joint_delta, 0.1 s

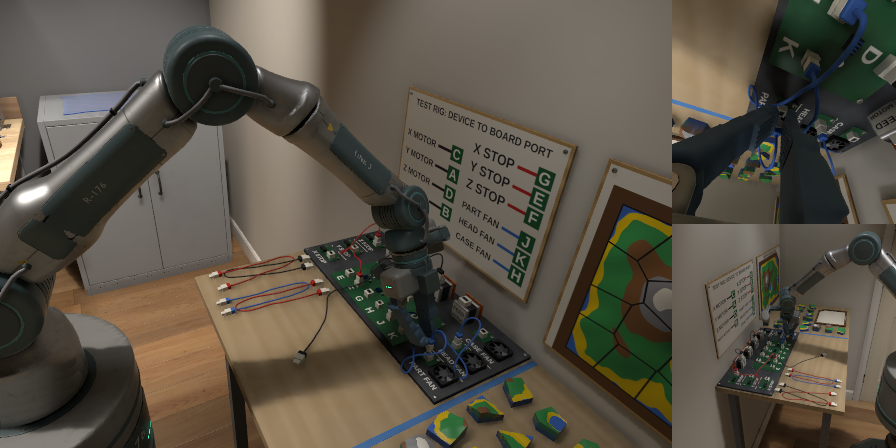R joints -17 42 92 -34 43 99, 670 93 54, 25 -32 -91, 84 54 4, 9. Torso joints 159. Base. Camera 431 -500 628, 9 87 -49, 100 -8 5

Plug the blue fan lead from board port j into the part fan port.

R500503493500501498491 B500500500
